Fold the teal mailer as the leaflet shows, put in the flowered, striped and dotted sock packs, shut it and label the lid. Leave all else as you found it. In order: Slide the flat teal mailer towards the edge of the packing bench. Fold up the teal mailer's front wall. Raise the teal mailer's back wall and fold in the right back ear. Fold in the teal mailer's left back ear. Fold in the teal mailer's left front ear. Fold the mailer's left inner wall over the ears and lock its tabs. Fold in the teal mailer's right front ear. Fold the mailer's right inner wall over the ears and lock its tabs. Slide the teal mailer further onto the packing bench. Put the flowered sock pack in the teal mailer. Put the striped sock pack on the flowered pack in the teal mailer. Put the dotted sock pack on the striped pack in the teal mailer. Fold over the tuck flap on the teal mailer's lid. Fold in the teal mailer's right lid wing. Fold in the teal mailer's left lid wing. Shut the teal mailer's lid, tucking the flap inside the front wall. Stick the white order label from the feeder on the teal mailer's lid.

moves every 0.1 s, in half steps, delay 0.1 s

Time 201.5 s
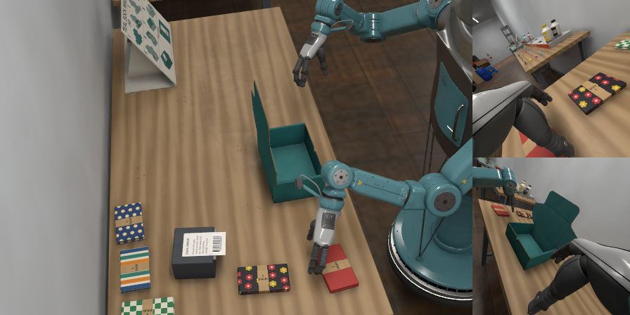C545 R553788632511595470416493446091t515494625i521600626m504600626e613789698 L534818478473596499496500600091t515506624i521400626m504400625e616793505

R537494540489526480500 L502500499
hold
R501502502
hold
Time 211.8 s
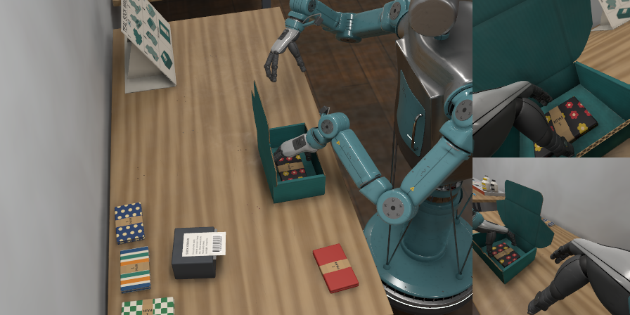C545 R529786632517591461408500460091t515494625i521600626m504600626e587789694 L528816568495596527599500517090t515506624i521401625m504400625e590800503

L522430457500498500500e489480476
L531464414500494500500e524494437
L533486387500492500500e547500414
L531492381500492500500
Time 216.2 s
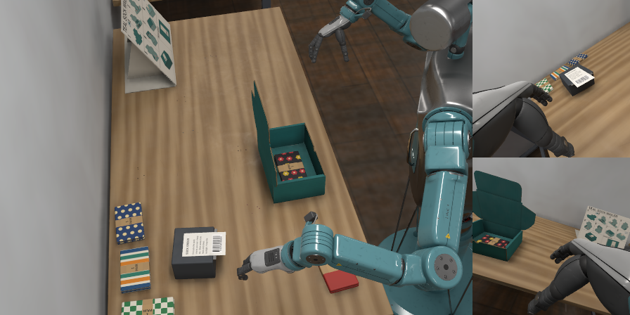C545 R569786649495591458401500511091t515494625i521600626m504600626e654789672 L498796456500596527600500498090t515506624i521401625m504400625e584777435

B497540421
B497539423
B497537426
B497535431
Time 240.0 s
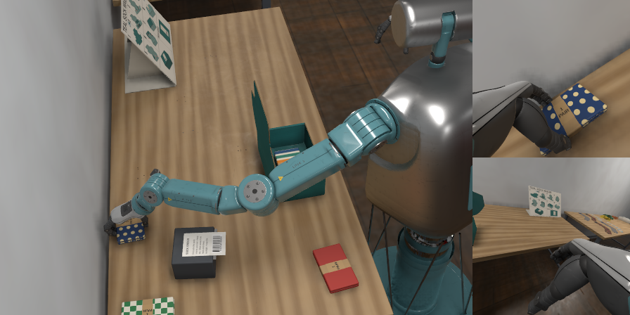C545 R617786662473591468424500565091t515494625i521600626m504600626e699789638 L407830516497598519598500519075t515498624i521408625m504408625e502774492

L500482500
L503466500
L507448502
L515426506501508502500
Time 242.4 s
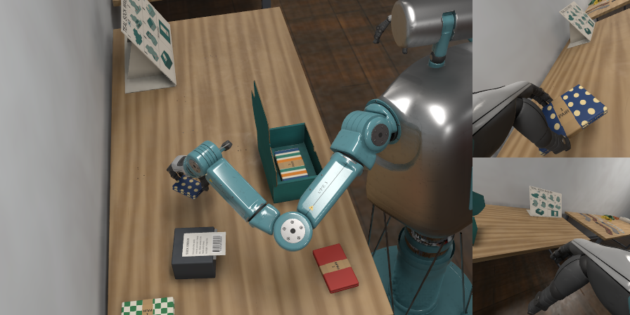C545 R615786663474591467422500563091t515494625i521600626m504600626e697789641 L456801530511598516584500446075t514498624i521408626m504407625e523780466

B502486534
B502483542
B502480550
B502478557
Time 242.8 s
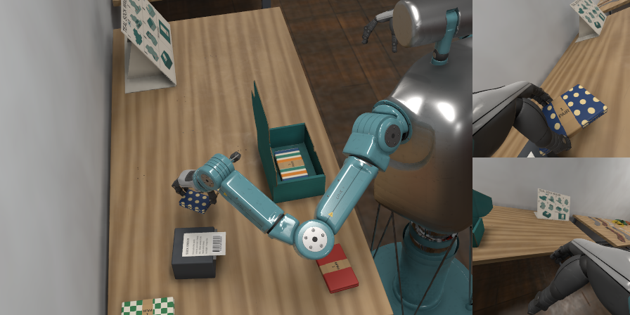C545 R605786664477591464416500554091t515494625i521600626m504600626e691789649 L462801516509598517589500455075t515498624i521408626m504407625e533780461

B503476562
B503474567
B504471572
B504470576
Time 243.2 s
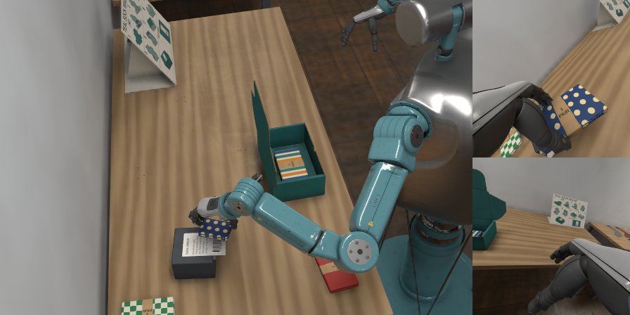C545 R588786664485591461407500537091t515494625i521600626m504600626e676789666 L476801491505598519596500474075t515498624i521408626m504407625e556780451

B504469579
B504469580
B505468581
B505468580
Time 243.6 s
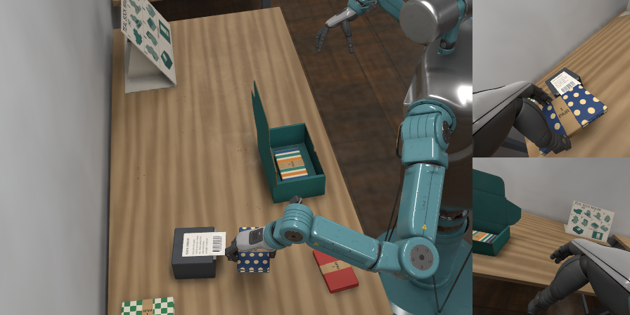C545 R567786660495591458401500513091t515494625i521600626m504600626e652789682 L501801464501598520600500498075t515498624i521408626m504407625e587780445

B504469579
B504470577
B504471574
B504473569
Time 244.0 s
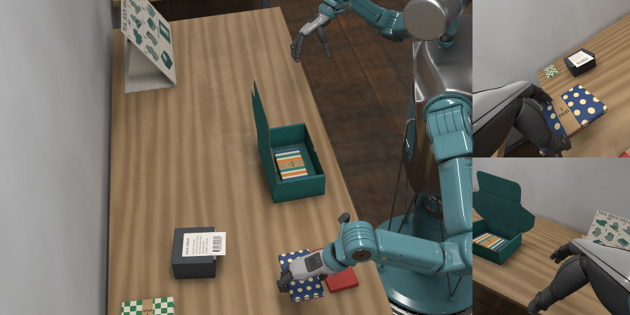C545 R546786649506591458401500486091t515494625i521600626m504600626e618789695 L534801443495598519597500525075t515498624i521408626m504407625e626780448

B503475564
L500500500 B502477559
B502480552
B502483545
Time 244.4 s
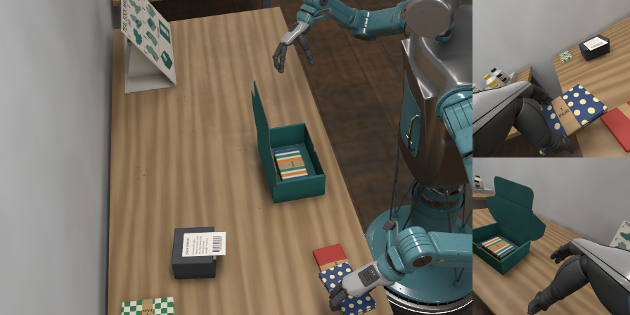C545 R534786639514591460405500468091t515494625i521600626m504600626e596789697 L559801434492598518591500542075t515498624i521408626m504407625e649780456

B502485537
B501488529
B500492520
B500496511
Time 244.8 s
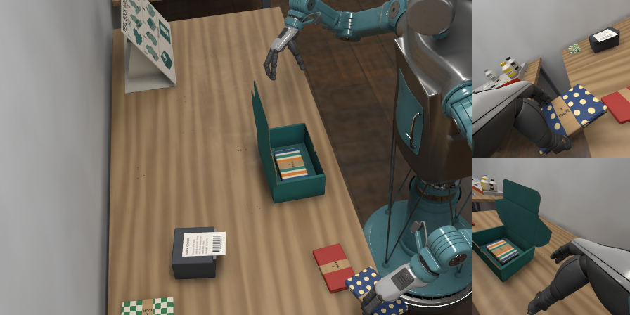C545 R528786633517591461409500460091t515494625i521600626m504600626e585789696 L573801432490598517587500550075t515498624i521408626m504407625e660780461

hold
hold
hold
hold
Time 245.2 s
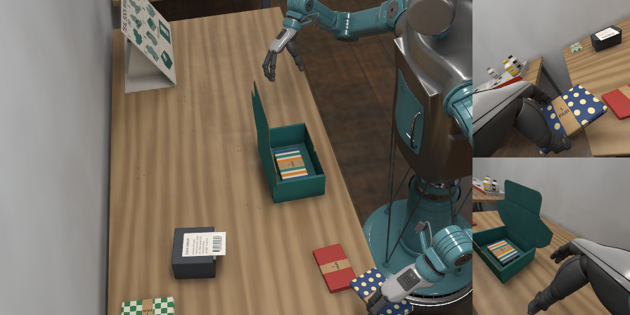C545 R527786633517591461409500459091t515494625i521600626m504600626e585789696 L573801431491598517586500551075t515498624i521408626m504407625e661780462

hold
L477514539500504500500
L453528579500506500500
L440536599500508500500
L440536601500510500500
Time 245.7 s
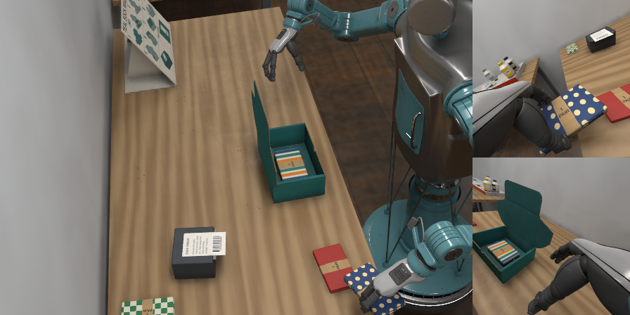C545 R527786633517591461409500459091t515494625i521600626m504600626e585789696 L567805442491598517588499548075t515498624i521408626m504407625e659781461

L441534603501510502500
L442530607501510502500
L447520614501510502500
L457510619500508500500
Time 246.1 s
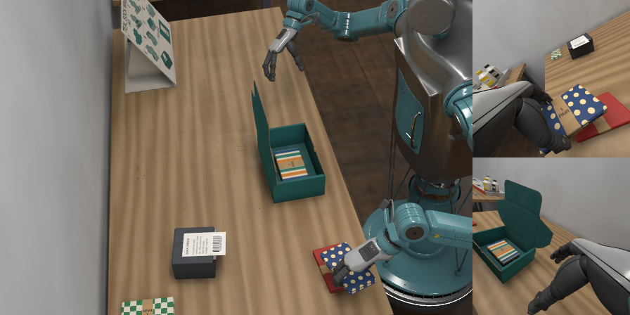C545 R527786633517591462409500459091t515494625i521600626m504600626e584789696 L555812464493598517591499542075t515498624i521408626m504407625e651779459

L468496623501508502500
L476484624501510502500
L484474625501510502500
L490468623500510500500
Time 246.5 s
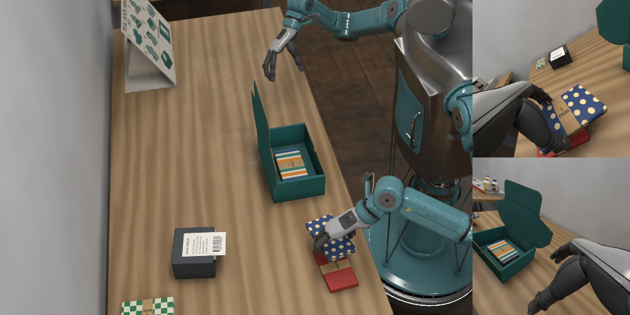C545 R527786633517591462409500459091t515494625i521600626m504600626e584789696 L549810489493598518593500536075t515498624i521408626m504407625e637783460

L489468621500510500500
L487472618500510500500
L481478617502510499500
L478482614503508500500
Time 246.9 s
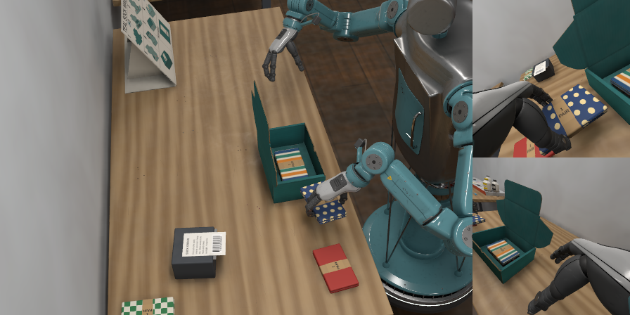C545 R527786633517591462409500459091t515494625i521600626m504600626e584789696 L546804514494598518595500530075t515498624i521408626m504407625e617792470

L473486611503508500500
L472490606500508500500
L470494601500508500500
L469496596500508500500
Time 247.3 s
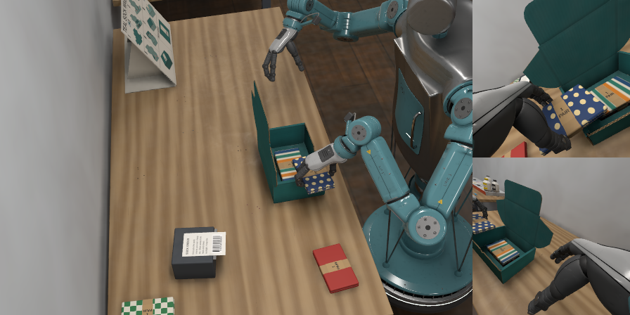C545 R527786633517591462409500459091t515494625i521600626m504600626e584789696 L541801537496598518597500524075t515498624i521408626m504407625e598796486

L471496592501508502500
L473496585501508502500
L475496578
L478496569500506500500
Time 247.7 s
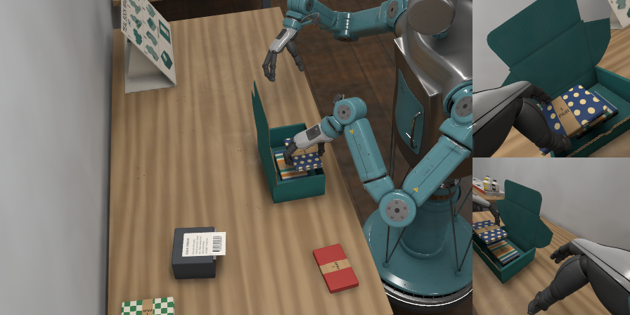C545 R527786633517591462409500459091t515494625i521600626m504600626e584789696 L535801556496598519598500519075t515498624i521408626m504407625e587796500

L486498544
hold
hold
hold
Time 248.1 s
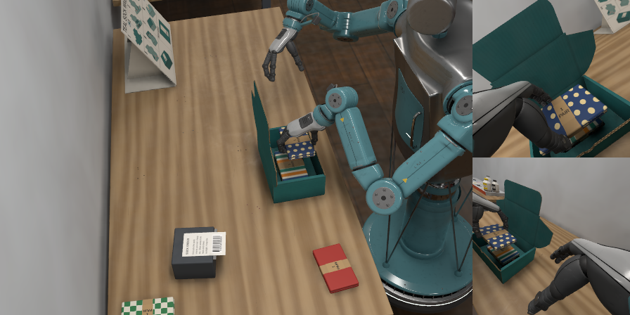C545 R527786633517591462409500459091t515494625i521600626m504600626e585789696 L532800563497598518599500517075t515498624i521408626m504407625e585795505

L500500500
L492516499
L478544497
L475566494
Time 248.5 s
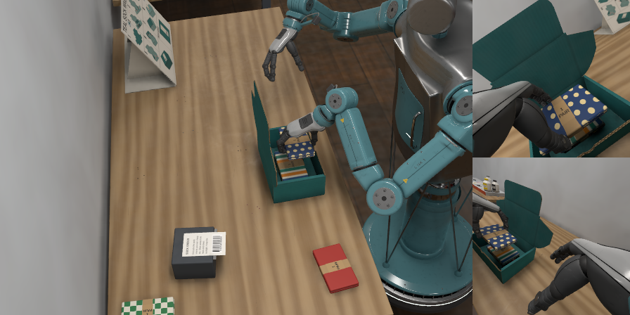C545 R527786633517591461409500459091t515494625i521600626m504600626e585789696 L531803563497598519599500517075t515498624i521408626m504407625e586796504

L485576497
L494572499e528522488
L497558500e524516489
L499538498e515510493
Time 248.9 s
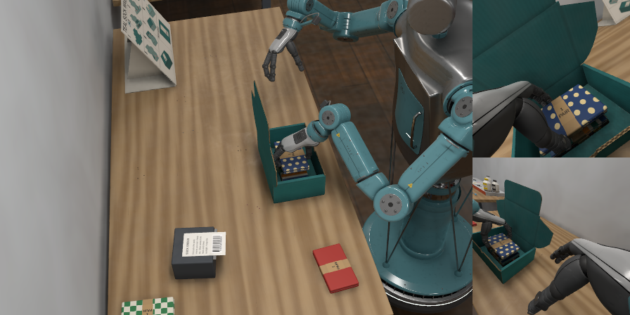C545 R527786633517591461409500459091t515494625i521600626m504600626e584789696 L528816563497598519599500517075t515498624i521408626m504407625e591800502

hold
L500504500
hold
hold
R477492493498516476500i500499500m500498500 Lt501488500i500508500m500504500
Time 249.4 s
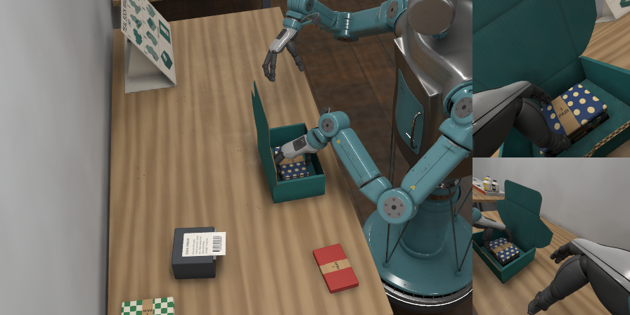C545 R527786633517591461409500459091t515494625i521600626m504600626e584789696 L528821563497598519599500517075t515498624i521408626m504407625e593801502

R456486486497534448500t500506500i500493500m500493500 L500498500t500496500i500503500m500501500
R447480481497542436500t500510500i500490500m500489500e414448466 L500498500t500501500i500499500m500499500
R449480481498544433500i500491499m500489499e428430480 L500492500t500501500
R454480483498544433500t500508499i500491499m500488499e440418489 L500480500t500501500i500498500m500498500
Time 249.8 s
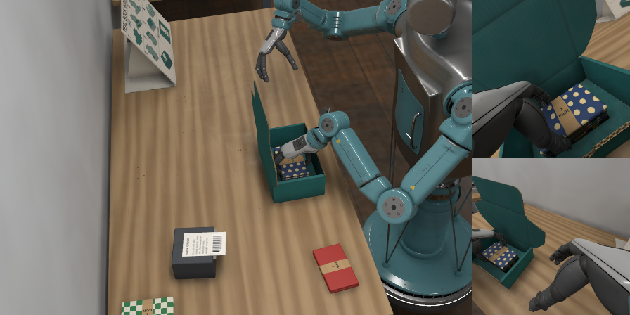C545 R520783629539580454408533480075t516501625i521591626m504592626e569779690 L528821563497598519599500517078t515499624i521406625m504406625e592801502

R455482485496546434500t500508500i500490500m500488500e448426483 L500470500498504501500t500502500i500498500m500497500
R459482481497546436500t500509499i500495500m500495500e453434476 L499476508490524503500t500503500i500497500m500496500
R464482477497546436500t499509500i500495500m500495500e455440469 L498488514478546505500t500504500
R467482475496546434500t500503500i500496500e460446466 L500496516472560507500i500499500m500499500
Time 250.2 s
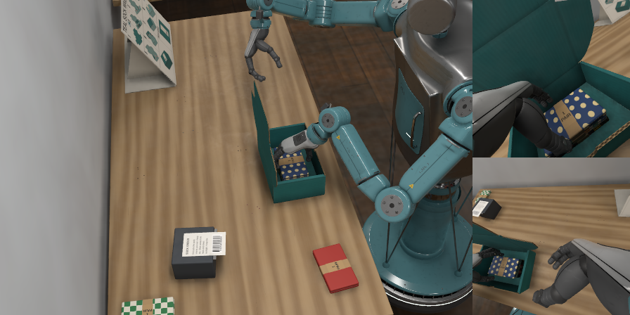C545 R512778625554555437432573506055t516511625i521582625m504580625e558764686 L528816564497599514600502506084t515502624i521403626m504403625e589797501

R472484468496544434500t500503500e464454462 L501496517472562510500
R476486463497544436500t500507500i500495500m500498500e468468457 L501496517472562510500
R480488459499542437500t500501500i500499500m500499500e473484450 L501498517471562508500
R485490456497540438500t500505500i500496500m500498500 L501498517472562507500
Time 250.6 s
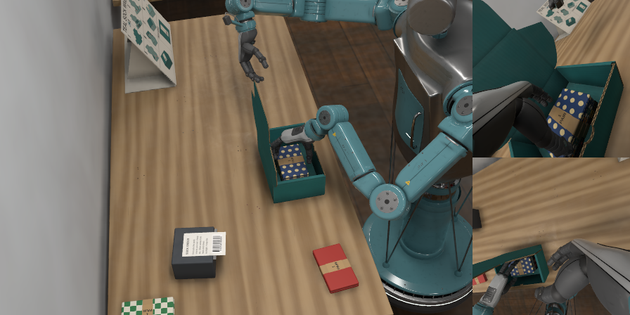C545 R506774617551528418478596519045t515517625i521577625m504577625e552757676 L528815566493600495592505461086t515504624i521403626m504402625e585791497

R488490453497540441500t500498500i500501500m500501500 L502498516473558508500
R489488455498538443500m500501500 L502504509482540507500
R491486456498536446500 L501510504489522506500
R491484456497534448500 L500516500494514505500
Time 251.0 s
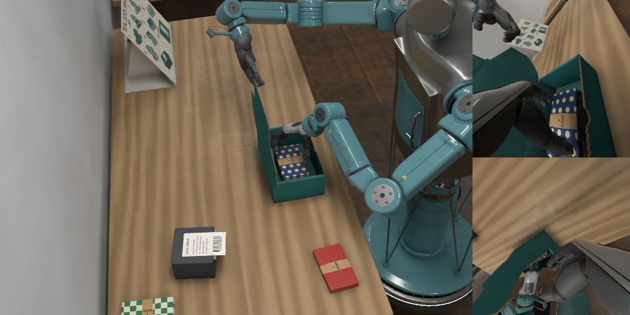C545 R503771607534508406524596517046t515516625i521577625m504578625e548758668 L528816568484597483573500432086t515504624i521403626m504402625e582787496

R492486455498530456500 L500516500497510505500
R500490442499520473500 L502516499495508504500
R508496427500508490500 L503514500497506502500
R513500423 L502512499497504500500i501500500
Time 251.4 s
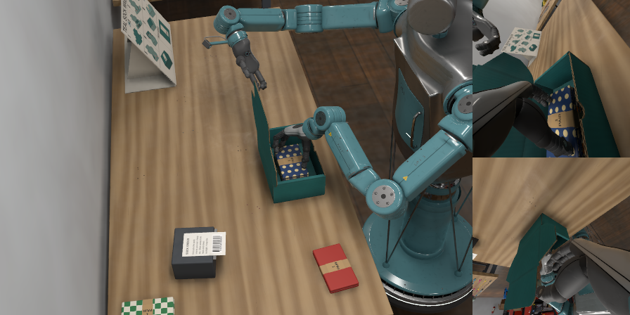C545 R502768596517500401551586509047t515516625i521577625m504578625e547760663 L527818569478596481568501426087t515504624i520403625m504402625e583788495

R510502433
R506502462 L500512500
R502500486 Lt501499500i502500500
Li503500500
